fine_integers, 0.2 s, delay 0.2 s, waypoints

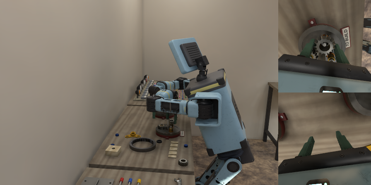R 472 -237 81, 0 0 -100, -22 97 0, 66. L 311 -140 82, -1 0 -100, -92 40 1, 58. Base. Camera -34 1794 831, 29 -92 -26, -96 -29 -1
47171,-23682,8089,3536,-31192,-3,6581,31106,-13985,8174,17198,-26193,-20,5780,0,0,0

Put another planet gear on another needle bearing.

47068,-23612,8038,3634,-31185,18,6581,31106,-13985,7174,17196,-26197,-21,4796,-9,-18,3
